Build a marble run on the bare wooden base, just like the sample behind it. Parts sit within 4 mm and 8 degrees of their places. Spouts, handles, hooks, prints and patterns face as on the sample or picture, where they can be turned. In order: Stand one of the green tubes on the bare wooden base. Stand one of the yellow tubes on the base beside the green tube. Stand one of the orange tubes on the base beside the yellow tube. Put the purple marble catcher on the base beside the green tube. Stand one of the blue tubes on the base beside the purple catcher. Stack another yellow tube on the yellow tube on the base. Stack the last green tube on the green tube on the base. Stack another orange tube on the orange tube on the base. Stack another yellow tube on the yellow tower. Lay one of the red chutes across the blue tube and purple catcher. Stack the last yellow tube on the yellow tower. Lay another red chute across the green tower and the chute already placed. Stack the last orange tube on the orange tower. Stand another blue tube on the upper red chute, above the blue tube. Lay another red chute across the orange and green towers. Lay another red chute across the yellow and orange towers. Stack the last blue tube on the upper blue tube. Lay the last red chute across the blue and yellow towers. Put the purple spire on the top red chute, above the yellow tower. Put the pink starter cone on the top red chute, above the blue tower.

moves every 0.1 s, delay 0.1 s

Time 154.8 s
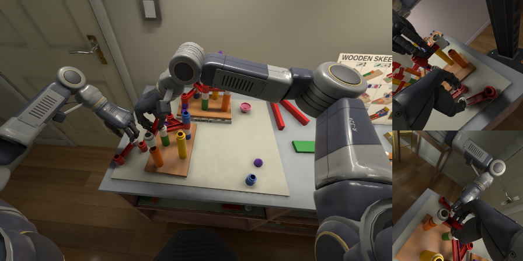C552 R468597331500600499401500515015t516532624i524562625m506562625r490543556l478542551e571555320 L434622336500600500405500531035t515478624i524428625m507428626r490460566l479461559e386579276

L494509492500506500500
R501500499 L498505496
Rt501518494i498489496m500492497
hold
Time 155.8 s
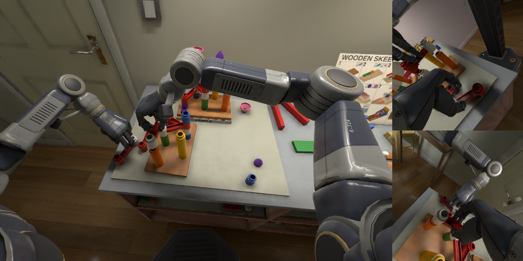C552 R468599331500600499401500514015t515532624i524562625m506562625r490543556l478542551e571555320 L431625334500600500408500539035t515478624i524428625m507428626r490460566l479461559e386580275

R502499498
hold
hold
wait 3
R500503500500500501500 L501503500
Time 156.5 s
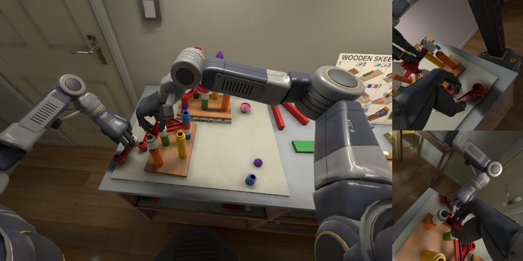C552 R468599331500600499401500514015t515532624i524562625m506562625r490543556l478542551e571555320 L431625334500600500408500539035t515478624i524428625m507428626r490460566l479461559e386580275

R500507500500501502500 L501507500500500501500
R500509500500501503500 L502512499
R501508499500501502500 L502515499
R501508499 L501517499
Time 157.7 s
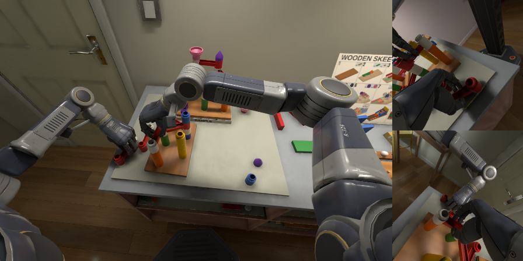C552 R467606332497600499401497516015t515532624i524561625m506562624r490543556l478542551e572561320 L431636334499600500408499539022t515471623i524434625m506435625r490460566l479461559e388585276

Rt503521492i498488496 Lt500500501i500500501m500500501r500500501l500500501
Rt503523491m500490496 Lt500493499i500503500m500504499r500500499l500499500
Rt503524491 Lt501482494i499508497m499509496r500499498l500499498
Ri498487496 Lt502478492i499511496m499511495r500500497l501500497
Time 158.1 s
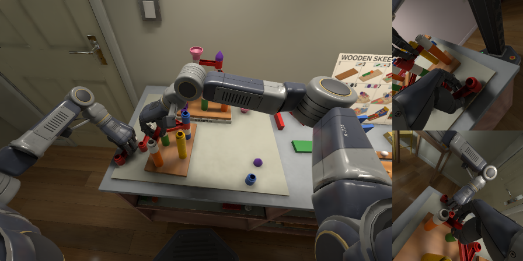C552 R467606332497600499401497516015t515532623i524561625m507562624r490543556l478542551e572561320 L431636334499600500408499539016t516468623i523436625m506437624r490460564l478460558e388585276

Lt502479491r500500497l501499497
Lt502477490i498511496m500511495r500500497l501499498
Lt502475490i498514496m500514495l500499498
Rt503522492i498488496 Lr500500497l500500498
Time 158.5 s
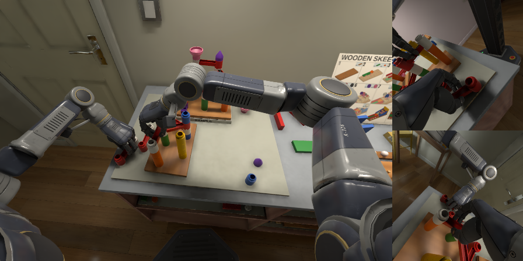C552 R467606332497600499401497516015t515532624i524561625m507562624r490543556l478542551e572561320 L431636334499600500408499539015t516467623i523436624m506437624r490459561l479459555e388585276

Lm499514494l500500498
Lr500499497l500499498
Rt503521493m499491497
Lt502477491i498512496m499512495l500499498
Lr499499499
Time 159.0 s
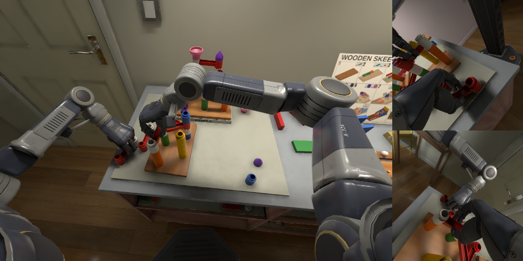C552 R467606332497600499401497516015t515532624i524561625m506562624r490543556l478542551e572561320 L431636334499600500408499539015t516467623i524437625m506438625r490459557l478458552e388585276

R502504499t502511497i499494498m500495498 Lt502478492
R501502499500500500500t501500500i500499500m501500500 Lr500499499
R501500499t500499500i500501500m500501500e500498500 Li499511496m500511495r500499499
R501500499501500500500t500498500i500503500m500503500e501495500
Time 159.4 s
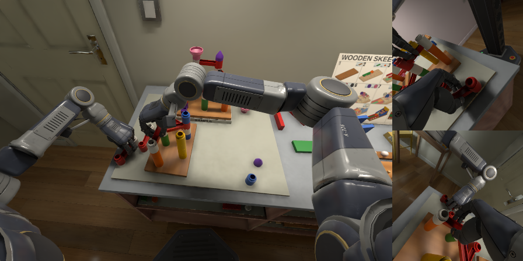C552 R467606331497600499401497516018t515530624i524562625m507563625r490543556l478542551e572561320 L431636334499600500408500539015t515468623i523437625m506438625r490458556l478458551e388585275

R501499499t500497500i500504500m500504500e500497500
R501497499t500493500i500508500m500507500r500499502l500499501
R501491499t500492500i500508500m500508500r500498504l500499504 L501494499
R501482498t500492500i500508500m500508500r500499503l500499503 L501483499e497489503
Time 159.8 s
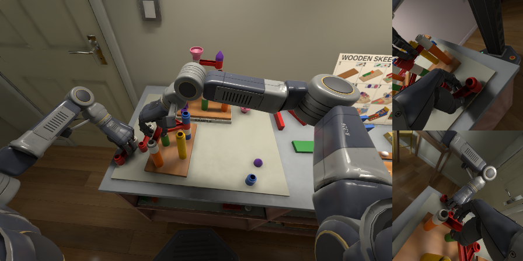C552 R467605331497600500401497516032t515524624i524570625m506570625r490542558l478541552e572559319 L431636334499600500408500539015t515468623i524438625m506438624r490457556l478458551e388585275

R508475493i500505500r500499506l501499505 L501468499
R519473484r500499505l501499504 L502456498500501500500
R529482475r500499505l500500503e528489490 L507449497500505500500
R537498469500500499500r500499503l500500502 L514449496500511500500e503472517
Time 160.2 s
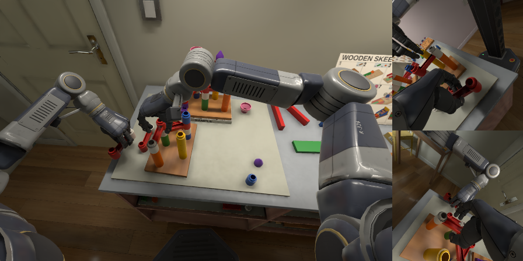C552 R475595325497600500401497516041t515519624i524575625m507575625r490541564l478540557e580554317 L433618334500600500409500541015t515468623i524438625m506438624r490457556l478458551e386577277

R540511467r500500502l500500502 L521453495500516500500e506462522
R540516467499501499500r500500501 L526460494500518500500e509456523
R540518469 L531469492499519500500e513460523
R542518472 L534476491499519500500e518468523
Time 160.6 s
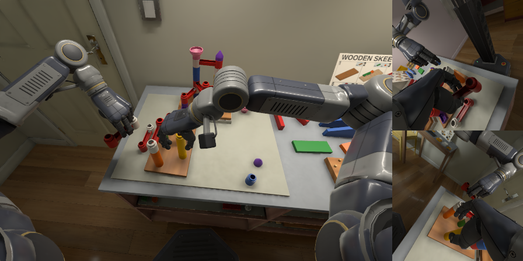C552 R492601312498600500401498517041t515519624i524575625m507575625r490540566l478540559e597556308 L443601331500600500423500564015t515468623i524438625m506438624r490457556l478458551e389560286

R544518477500501499500 L537481490500518500500e520478522
R546518481 L539484490500518500500e523488523
R547518486 L540485490500518500500e527492525
R548519491500500499500 L541486490500518500500e530494525
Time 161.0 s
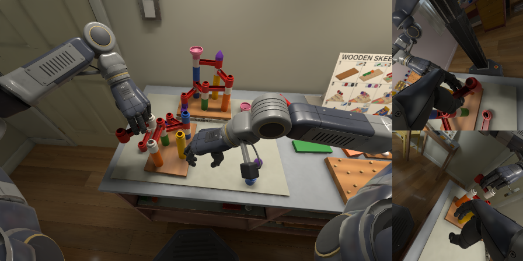C552 R512609304498600500402498518041t515519624i524575625m507575625r490540566l478540559e615563290 L459593328499600500443499582015t515468623i524438625m506438624r490457556l478458551e399552296

R549518495500501499500 L539488490500516499500e529496522
R550517499 L534490491500512499500e526497518
R548517501 L525495493500508500500e522497514
R546517502500500498500 L515500495500505500500
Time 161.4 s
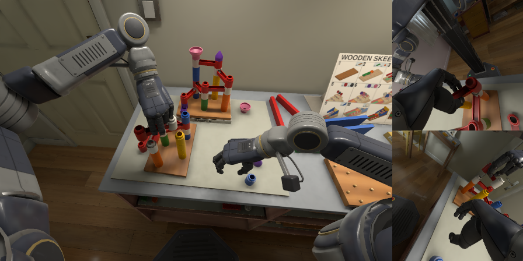C552 R533617304498600501402498519041t515519624i524575625m507575625r490540566l478540559e626570262 L474589325499600500460500592015t515468623i524438625m506438624r490457556l478458551e409551304

R540517502 L507502497500503500500
R532515502500500499500 L503502498
R522513501
R513510500
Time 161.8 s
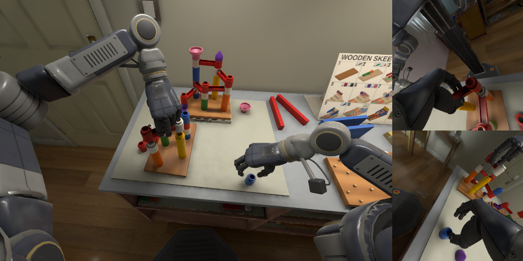C552 R547624305499600501402499519041t515519624i524575625m507575625r490540566l478540559e627575247 L477590324499600500463500593015t515468623i524438625m506438624r490457556l478458551e411551305

R506506500
R502503500
hold
hold
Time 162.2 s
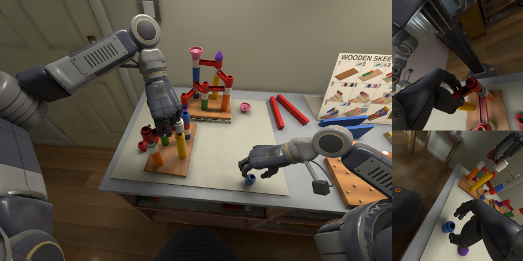C552 R549626305500600500402500519041t515519624i524575625m507575625r490540566l478540559e627575245 L477590324499600500463500593015t515468623i524438625m506438624r490457556l478458551e411551305

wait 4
R498499499500501500500 L498500499
hold
hold
hold
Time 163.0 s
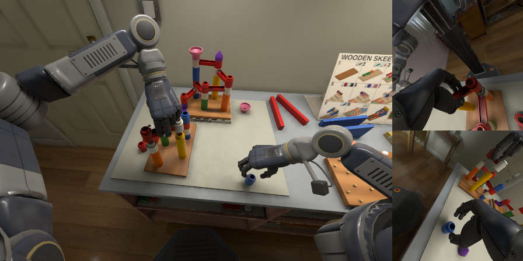C552 R549626305500600500402500520041t515519624i524575625m507575625r490540566l478540559e627575246 L476590324499600500463500593015t515468623i524438625m506438624r490457556l478458551e411551305

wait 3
R499503499e500498503 L499504499500502499500
R499507498 L499509499500503499500
R500511498 L500511499500502499500
R500513499 L500511499
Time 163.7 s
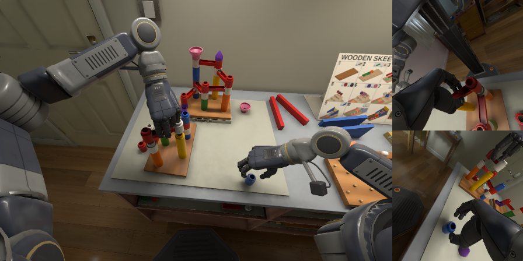C552 R549628305500600500402500520041t515519624i524575625m507575625r490540566l478540559e626576245 L476593324500600500465500594015t515468623i524438625m506438624r490457556l478458551e411553306

R499513499 L499509499
R499512499t500502500i500498500m500498500 L499507499t502478492m500510496
R500510499t500505500i500497500 L499507499e500500500
R500507499t500502500 L499507499
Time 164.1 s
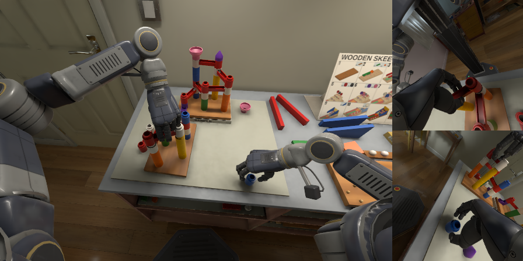C552 R549633305500600500402500520040t515519624i524574625m507574625r490540566l478540559e626579245 L476597324501600500466500594015t515468623i524438625m507438625r490457556l478458551e411555305

Rt500504500i500498500m500499500 L499507499
Rt501513498i499493499m500493499r500500498l501500498 L499506499
Rt500501500i500499500m500499500r499500500l501499500 L499505499
Rt500507498i499495499m500496499r500500499l501500499
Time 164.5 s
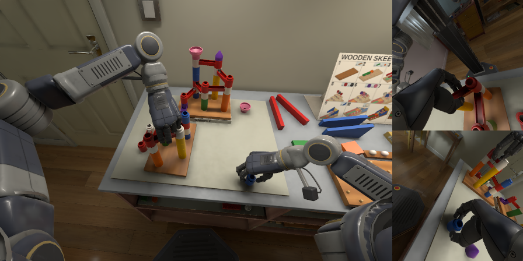C552 R549635305500600500402500520027t516528623i523569625m507570624r490540565l479540558e626579245 L476599324501600500466500594015t515468623i524438624m507438624r490457556l478458551e411555306

Rt501514496i499492498m499493498r500500497l500500498 Lt502477491i498511496
Rt502525492i499486497m499487496
Rt503525491i499486496r500500497l501500498
Rt502525491i498486496m500487496r500500497l501501498 Lt503475490i498512496m499511495
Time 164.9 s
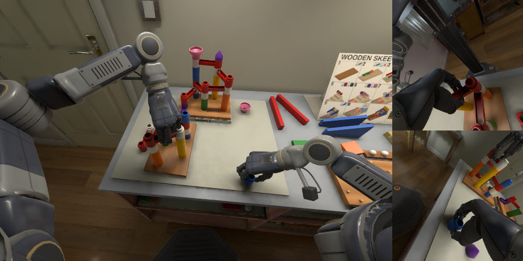C552 R549635305500600500402500520023t515529623i524567625m506568624r490540562l479539556e626579245 L476599325501600500466500594015t515468623i523438624m507438624r490457556l478458551e411555306

Ri498486496l501501498
Rt502523492r500500497l500500498
Rt502521493i498488497m500489497r500501497l500500498
Rt502519494i498490497m500491497l500500498
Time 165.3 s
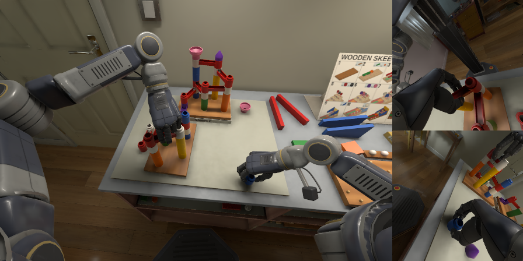C552 R549635305500600500402500520023t515529623i524566625m506568624r490540559l479540554e626579245 L476599325501600500466500594015t515467623i523438624m507438624r490457556l478458551e411555306

R499494500t502525491i498487496m500488496r500501498l500501498 L499503499t501486496i499507498m499506498
R499484500t503526490i498486496m500487495r500501498 L499502499t500500499i500501500m500501500
R494473504t503528490i498484496m500485495l500501499e503485514 L499501499t500501500i500499500m500499500
R485464511i498484495r499501499l500501499e504481529 L499500499500500499500t500502500i500497500m500497500
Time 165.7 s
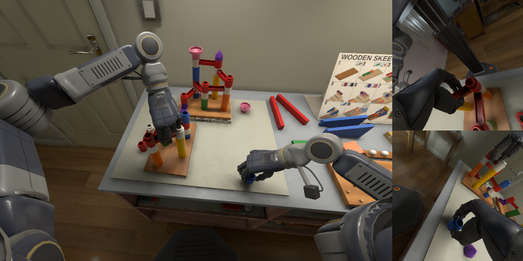C552 R548630306500600501402500520023t515529623i524566625m506568625r490541557l478541552e626576247 L476599324501600500466500594017t515469623i523437625m507437625r490457556l478458551e411555306

R476463518e500481545 L499499499t500503500i500496500m500496500
R469468523 L499498499t500506500i500493500m500493500r500501502l500501501
R465472526 L499491499t500507501i500495501r500503503l501503503
R464475528500500500500 L499480499m500496501r500502506l500501504e502485500
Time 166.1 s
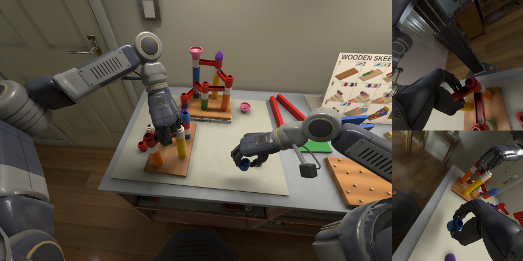C552 R538615314500600500402500520023t515529624i524566625m507567625r490542556l478542551e625568269 L476598324501600500466501594028t515474623i523431625m507431624r490458557l478459552e411555305

R464476529 L494472503500497500500r500501504l500501503e498474496
R463477528 L484469512499491500500i500499500l500499504e494476493
R463477528 L474474520499485500500r500500502l501501504e490485491
R463477529 L469485525499482499500r500500502l501501504e488493491
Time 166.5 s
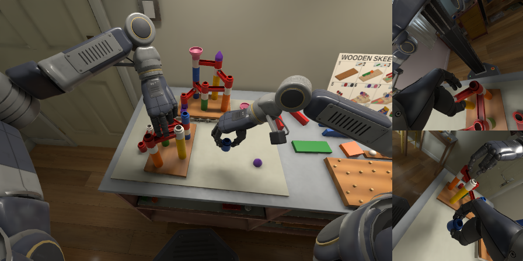C552 R521605327500600500402500520023t515529624i524566625m507567625r490542556l478542551e614561291 L472586328502600499457501590034t515478624i523429626m507429625r490460562l478460556e408546302

R463476529 L468496527498482499500r500500502
R463476529t503529489m499486494r500501500e465484535 L470504525498482499500r500500502
R464478528e464485531 L474512522499482499500r500500502
R466479526e463486527 L477519519499482499500r500500502
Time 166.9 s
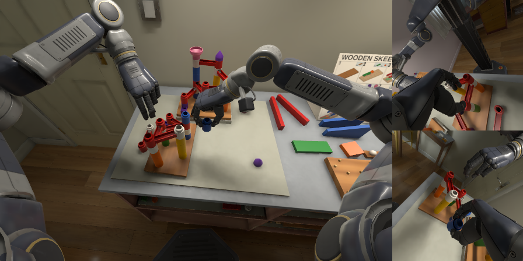C552 R505595340500600500402501520023t515529624i524566625m506567625r490542556l478542551e599554306 L459586339504600497434505575034t515478624i523429625m507429625r490460565l479461559e403547299

R470482523e466491522 L481525515499481500500
R475487520e470493517 L485529511500481500500
R482493514 L489533508500482499500
R489498508 L492536506499482498500
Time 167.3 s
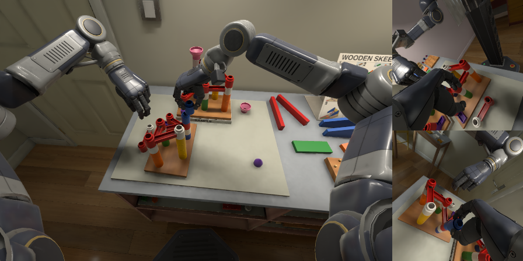C552 R493588349500600500402501520023t515529624i524566625m506567625r490543556l478542551e587550313 L451597346506600497416506554034t515478624i523429625m507429625r490460566l479461560e398554295

R495501504 L494537505499482498500
R498501501 L496539503500482499500
R500500500 L497538501500484499500
L498535500500486499500e492519488
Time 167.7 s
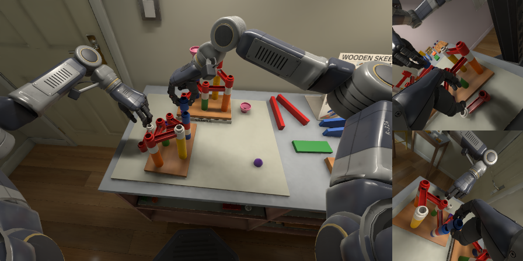C552 R490588351500600500402500520023t515529624i524566625m506567625r490543556l478542551e585550314 L448614348509600497405509529034t515478624i523429625m507429625r490460566l479461560e392566289

L500527499500490499500
L500517499501494499500
L501509499501497500500
L501504499
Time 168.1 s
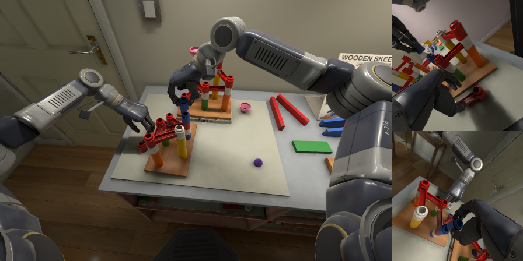C552 R490589351500600500402500520023t515529624i524566625m506567625r490543556l478542551e585550314 L448625348511599499402511516034t515478624i523429625m507429625r490460566l479461560e390571286

hold
L500499499500500500500
hold
hold
